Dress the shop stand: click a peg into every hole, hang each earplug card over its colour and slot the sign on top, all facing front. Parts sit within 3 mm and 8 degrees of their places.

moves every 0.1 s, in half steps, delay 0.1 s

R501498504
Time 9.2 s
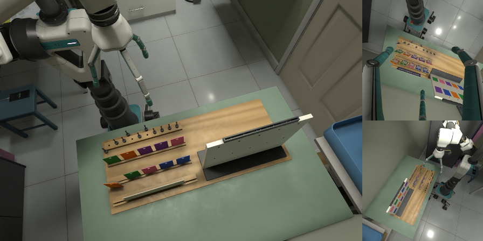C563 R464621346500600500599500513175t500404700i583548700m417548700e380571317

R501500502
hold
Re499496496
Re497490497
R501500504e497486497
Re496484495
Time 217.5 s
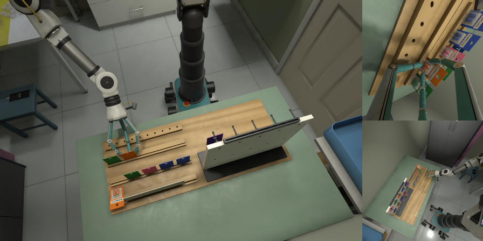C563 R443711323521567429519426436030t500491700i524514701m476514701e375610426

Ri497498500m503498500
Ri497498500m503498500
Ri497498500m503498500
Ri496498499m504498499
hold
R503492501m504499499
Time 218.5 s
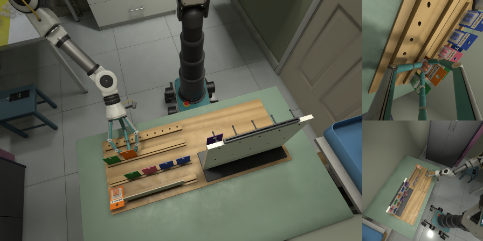C563 R443707324521567429519426436026t500491700i522512700m478512701e374608427

R533458507
R561474513497500499500
R587486520
R611492526496500500500
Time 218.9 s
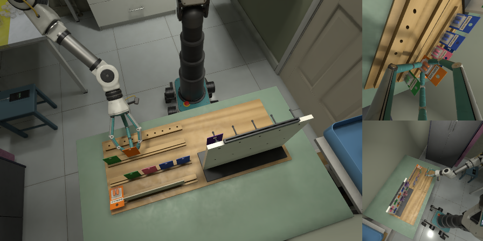C563 R451702325521566428518425436026t500491700i522512700m478512701e375609426

R627494528496500500500e535558457
R636496529496500500500e543564449
R637496529496500500500
R638496530496498500500
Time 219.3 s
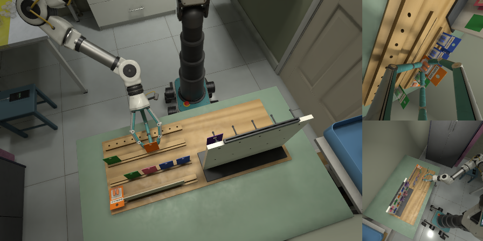C563 R472701329521564427518424438026t500491700i522512700m478512701e382620417

R638496530
R638494530496500500500e575578450
R638494530496500500500e583576449
R638494530495500498500e591574452
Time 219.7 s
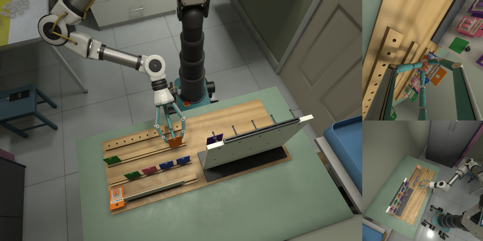C563 R495701334522563425518422440026t500491700i522512700m478512701e395634408

R638496530e599574456
R638496530497500499500e605572462
R638496530496500500500e611570466
R636496531e617564470
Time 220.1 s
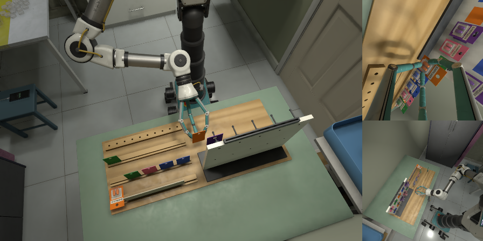C563 R518701339523561424518421442026t500491700i522512700m478512701e414647401

R636496531496500500500e619558476
R636496531496498500500e622550479
R638496530e625544484
R636494531497498497500e627538490
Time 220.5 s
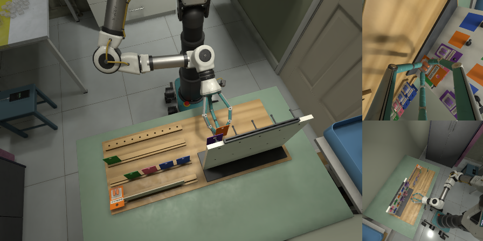C563 R541700344523559423518419444026t500491700i522512700m478512701e435656397

R633494528497500497500e624532495
R620496527e613524499
R603496523497500499500e598516503
R576496509e571506501
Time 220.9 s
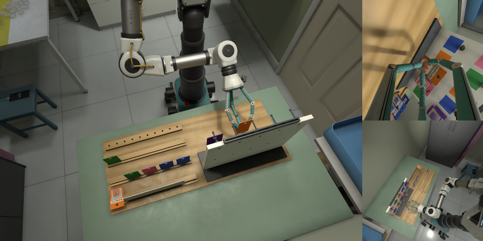C563 R562700348524557422517418445026t500491700i522512700m478512701e456661397

R553498488497498499500e545498495
R532498473e525492488
R519498467
R510496475
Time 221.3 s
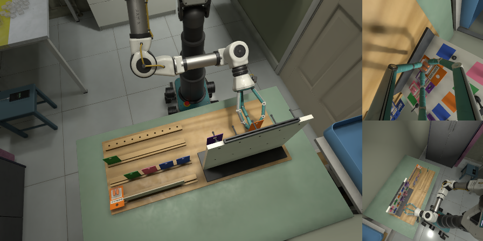C563 R569699345524556421517417446026t500491700i522512700m478512701e462660396

R506498487
hold
hold
R501498502
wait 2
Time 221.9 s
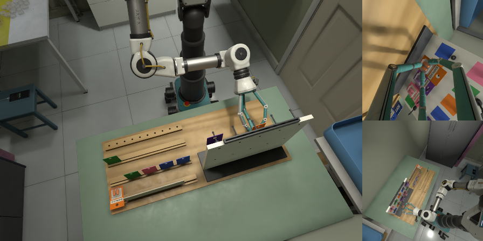C563 R570699343525556421517417446026t500491700i522512700m478512701e462660395

hold
hold
R501500502
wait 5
R503498497498502501500
R506498489496502501500
R508498482
R508498477498502501500
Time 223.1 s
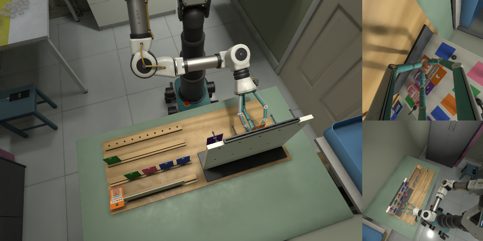C563 R570700342524556420516417447026t500491700i522512700m478512701e463660395

R508498477
R508498477
R509498479
R509500479e504488488
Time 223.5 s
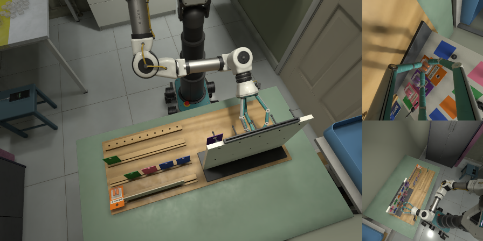C563 R571700338523556420516417447026t500491700i522512700m478512701e465659394

R507502484
R505504492
hold
hold
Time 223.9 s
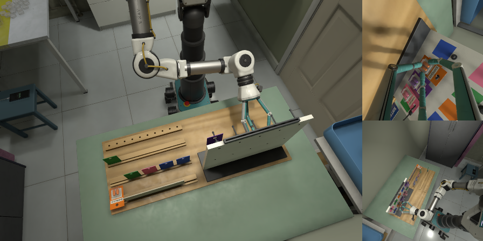C563 R572700335523555420516417447026t500491700i522512700m478512701e465658393

R501500502
hold
hold
Ri502501500m497501500
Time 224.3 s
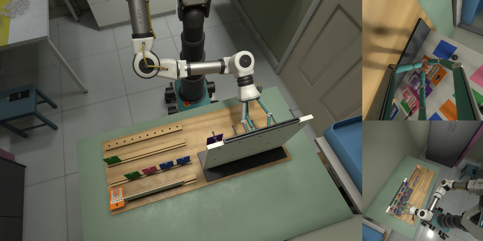C563 R572700335523555420516417447026t500491700i522512700m478512701e465658393

hold
Ri502501500
Ri502501500m498501500
hold
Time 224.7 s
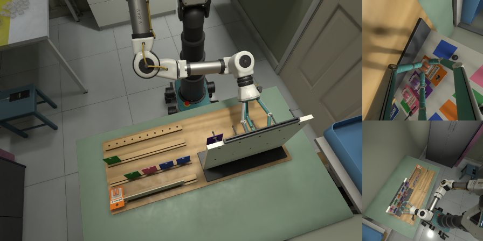C563 R572701335523555420516417447030t500491700i524513700m475513701e465658393

Ri501501499m499502499
Ri501501499m499502499
Ri502501500
Ri503502500m498501500
Rm497501500
Ri502502500
Ri503502500m498502500
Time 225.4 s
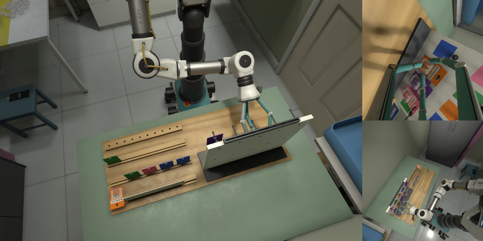C563 R572701335523555420516417447037t500491700i529517700m471517700e465658393

Rm498502500
hold
R501498508
R498498516
R491498533
R486498553
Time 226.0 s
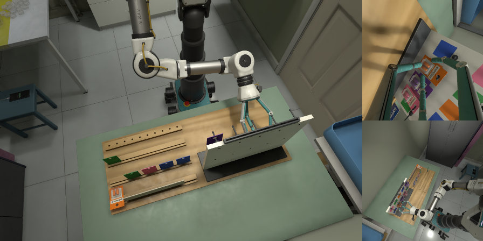C563 R572701336523556420516417447040t500491700i530518700m469518700e465659394

R474498555
R459500544e459508509
R433500521503500501500e434498502
R407500504e408490499
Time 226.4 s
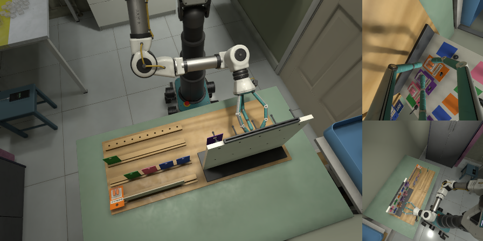C563 R567701344523556420516417447040t500491700i530518700m469518700e458660396

R384502493e384482504
R368502491503500501500e368474508
R361502489504502500500e361466513
R359502490e362460519
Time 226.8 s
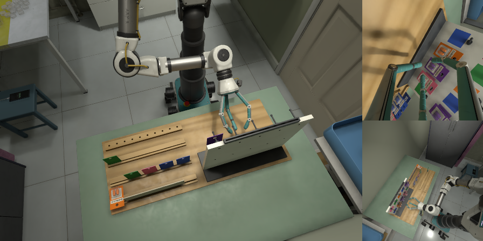C563 R547701343523557421517418445040t500491700i530518700m469518700e437657397

R359502490503502501500e362452525
R359502490503500503500e364444531
R359502490503500503500e366436536
R359502490505500502500e371430543
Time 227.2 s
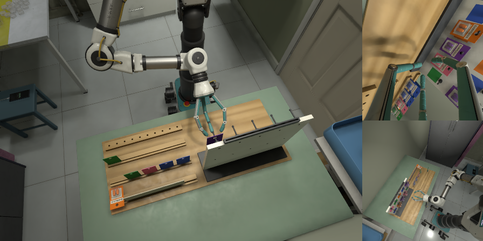C563 R523702341522559423517419443040t500491700i530518700m469518700e415648402

R359502490e377422547
R359502490e383416553
R359502490503500501500e391412557
R359502490504502500500e399410560
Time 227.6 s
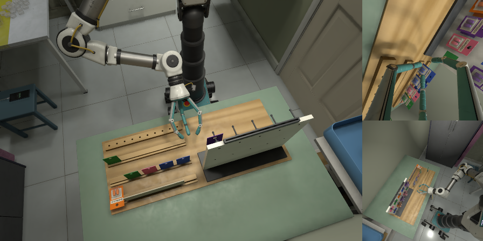C563 R498703338522561424517421442040t500491700i530518700m469518700e395635410

R359502490e409408563
R358502488504500500500e419404563
R356502489503500503500
R356500489503500503500
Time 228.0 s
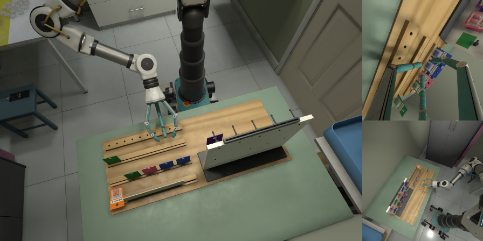C563 R474704336522563425517422439040t500491700i530518700m469518700e381620420

R359500490503500501500
R359502490504500500500
R359502490504500500500
R361502489
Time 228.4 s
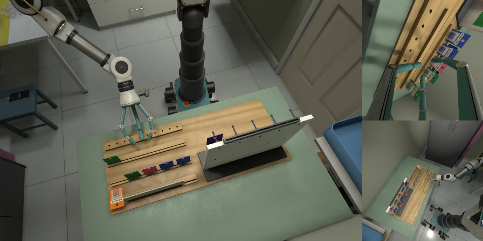C563 R450705334521565427518424438040t500491700i530518700m469518700e373606430

R370500490503502501500
R388500494503500501500
R418502488503500501500
R450504481503500501500
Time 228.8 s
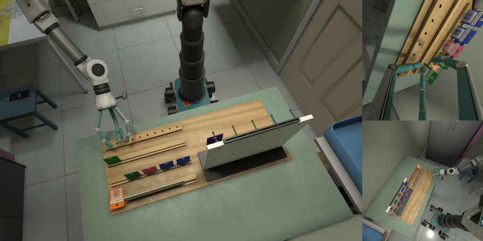C563 R428706332521566428518425437040t500491700i530518700m469518700e370597436

R479508474
R499508470
R508506476
hold
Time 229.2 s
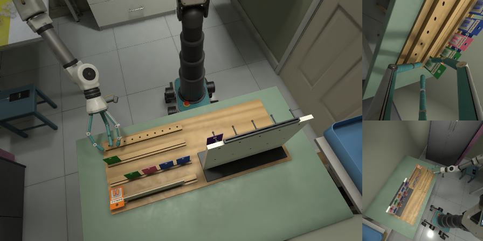C563 R424708328520567428518426436040t500491700i530518700m469518700e370599434

hold
R504496499
hold
hold
hold
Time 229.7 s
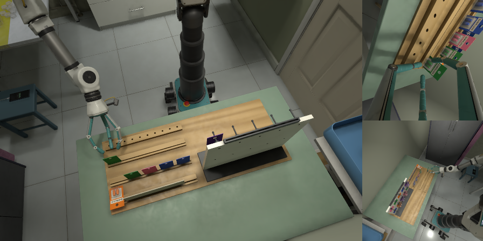C563 R424708327520567428518426436040t500491700i530518700m469518700e371600434

hold
R504494500
R506494500
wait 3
R507498495
R509504486
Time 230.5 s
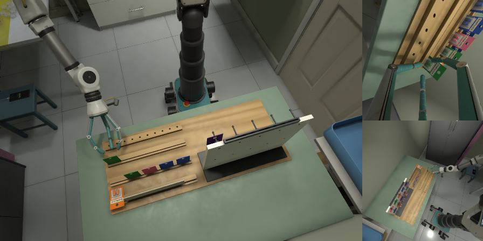C563 R424708327520567428518426436040t500491700i530518700m469518700e371600434

R513510472
R515512462500502500500
R515510462
R512506470e510518477
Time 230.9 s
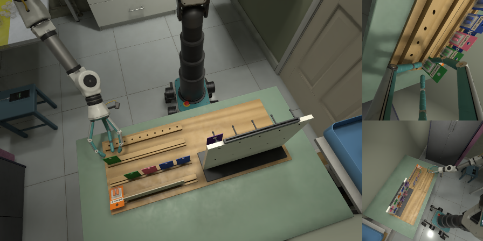C563 R426710322520567428518426436040t500491700i530518700m469518700e372605430

R509502484e507510484
Re503500490
hold
hold
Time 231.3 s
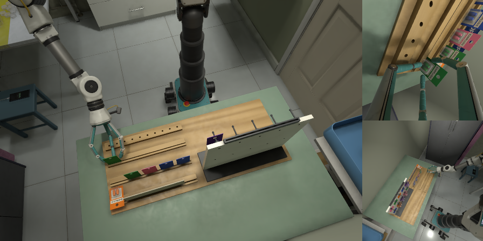C563 R427711319520567428517426436040t500491700i530518700m469518700e373605428

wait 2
Ri499499501m501499501
hold
Rm502499501
Ri497499500m503498500
Ri497498500m503498500
Rm503498500
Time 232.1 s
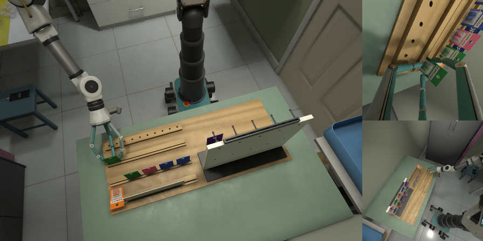C563 R427711319520567428517426436036t500491700i528516701m472516701e373605428

Ri497498500m503498500
Rm503498500
Ri497499500m503498500
Ri497499500m503498500
Ri497498500m503498500
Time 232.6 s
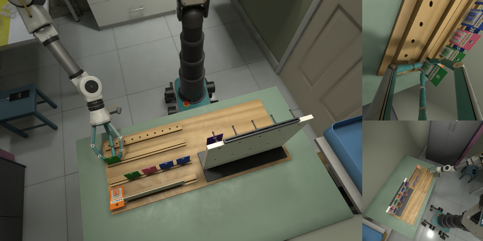C563 R427711319520567428517426436029t500491700i524514700m477513701e373605428

Ri497498500m503498500
Rm504498499
Ri497498499m504499499
R504490500
R503482501
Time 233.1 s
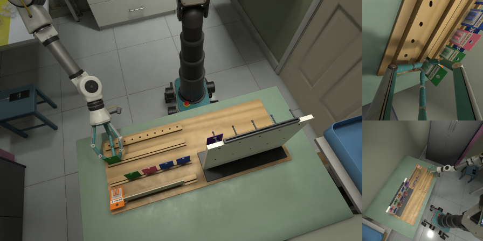C563 R427711319520567428517426436027t500491700i523513701m478512701e373605428

R504466500
R505450502i497500500
R517446504
R535458508498500501500
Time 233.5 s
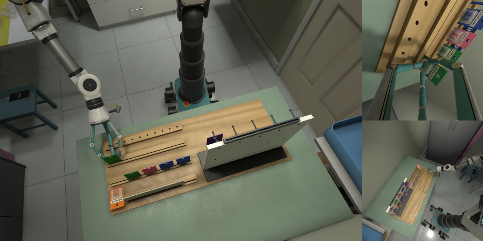C563 R427706319520567428517426435027t500491700i523512701m478512700e372602430

R562474511496500500500
R590486517
R613492521496498500500
R630494525496498500500
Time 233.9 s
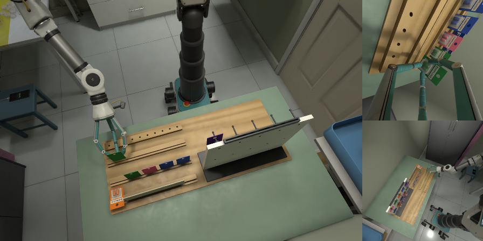C563 R437702320520565427517424437027t500491700i523512701m478512700e373604427

R636496525496500500500
R639494526495500498500e536556450
R640494525495500498500e541558446
R640494525493498498500e548562445
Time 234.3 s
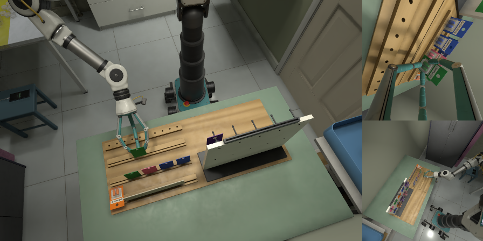C563 R460701324521564426517423439026t500491700i523512701m478512700e379614419

R641496527e556570444
R639494528496498500500e563572446
R639494528496500500500e571574445
R639494528495500498500e579574448
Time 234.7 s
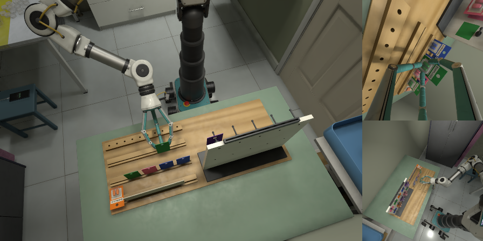C563 R483701328522561424517421441026t500491700i523512701m478512700e390626409

R639496526495500498500e586574450
R634496526495498498500e592570454
R623496524496498500500e587562460
R606496519496500500500e578550468
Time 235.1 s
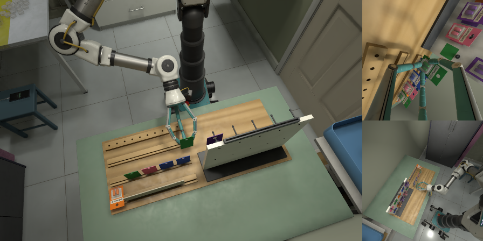C563 R506700332523559422516419444026t500491700i523512701m478512700e405639401

R580496508496500500500
R557496487
R535496474
R521496466
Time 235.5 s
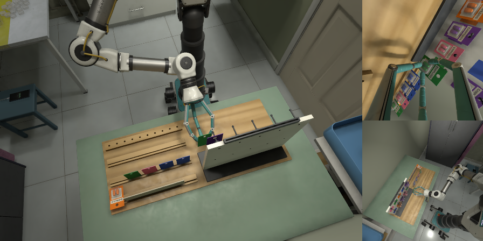C563 R520700333523557421516418445026t500491700i523512701m478512700e415644397

R511498474
hold
hold
hold
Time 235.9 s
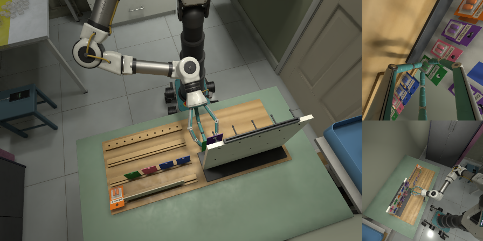C563 R521700328523557421516418445026t500491700i523512701m478512700e417644395

hold
hold
hold
R501500504
R500500504
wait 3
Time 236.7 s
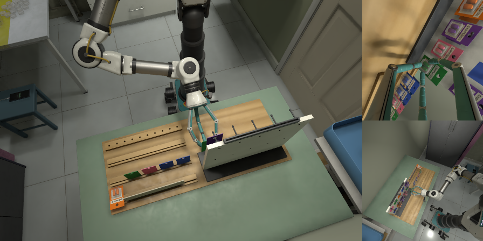C563 R521700329523557421516418445026t500491700i523512701m478512700e416644396

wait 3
R505496496499500498500
R506496489496500495500
R508496482e496492495
R507498478497498497500
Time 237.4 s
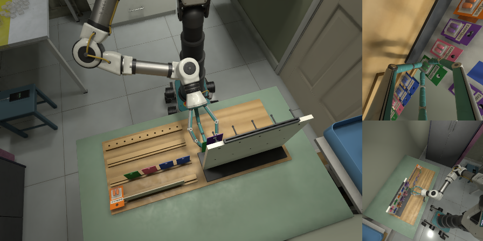C563 R522700327524556421514417446026t500491700i523512701m478512700e417644396

R508496476
R508498476
R508496477
R509498479
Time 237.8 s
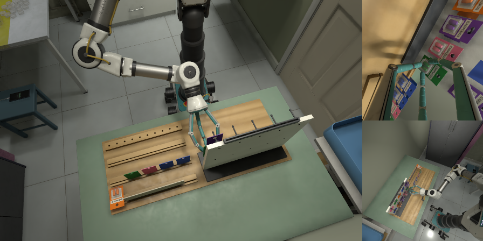C563 R523700322525555420514416447026t500491700i523512701m478512700e418643394

R507502484
R505504492
R503504497
hold
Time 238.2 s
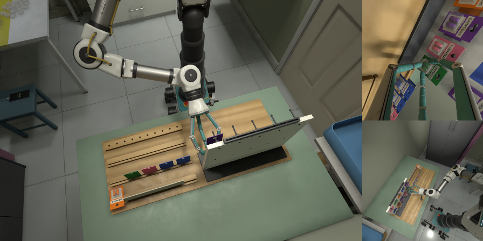C563 R524701320525555420514416447027t500491700i523512701m478512700e419643393

hold
hold
Ri503501500m497501500
hold
Ri502501500m498501500
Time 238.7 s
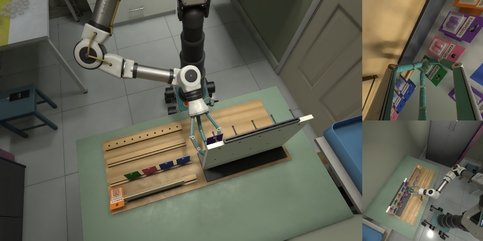C563 R524701320525555420514416447029t500491700i525513701m476513700e419643393

Ri501501500m498502500
Ri501501499m499501499
Ri501501499m499501499
Ri501501499m499501499
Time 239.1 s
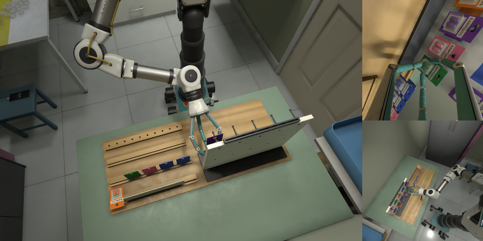C563 R524701320525555420514416447033t500491700i526515700m474515699e419643393

Ri502502500m498502500
Ri502502500m497502500
Ri502502500
Ri502501500m497501500
Ri502501500m497501500
Ri502501500m497501500
hold
R500498506
R498498516
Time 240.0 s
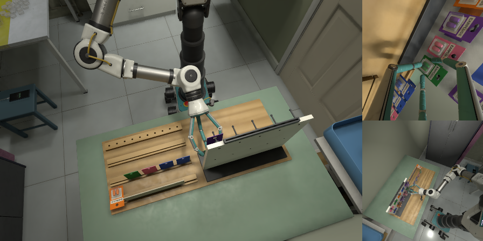C563 R524701320525555420514416447040t500491700i530517700m469517700e419643393

R493498531
R488498547502500499500e480500514
R480498553503502501500e472496517
R469500546505502502500
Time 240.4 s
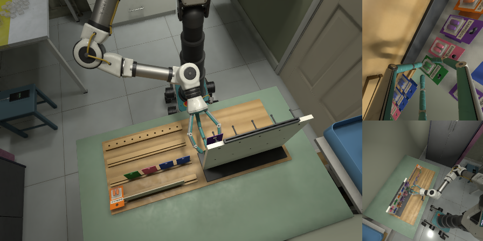C563 R522701325526555421514417447040t500491700i530518700m469517700e416643396

R451504534508500503500
R429508521510500505500
R410510511510500505500e423454529
R397512505511500506500e420446533
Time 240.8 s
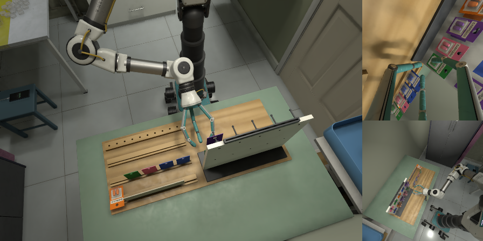C563 R513702331524559423516420443040t500491700i530518700m469517700e407639400

R403512503510500505500e425446533
R415510503510500505500e437452531
R441510497508500503500e458464520
R468510484506500504500
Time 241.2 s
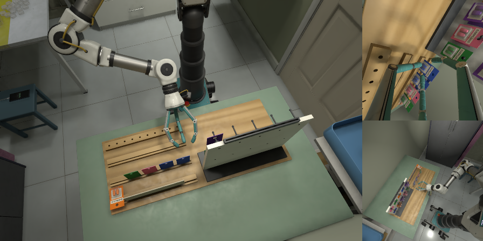C563 R497705331522565427518424438040t500491700i530518700m469517700e396631404

R491510476505502502500
R503510473
R507506480
R505502490501500502500
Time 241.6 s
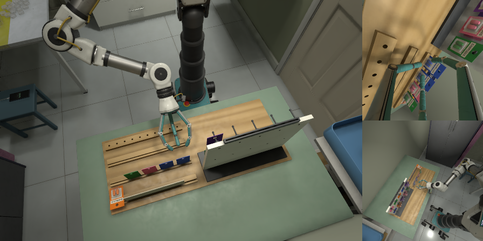C563 R494707327521567429518426436040t500491700i530518700m469517700e397631403

hold
hold
hold
R504502494
R507508484
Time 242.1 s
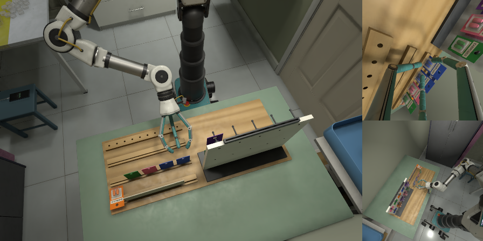C563 R494708326521567429519426436040t500491700i530518700m469517700e398631402

R512514470500502500500
R515516460
R515514462
R511508468
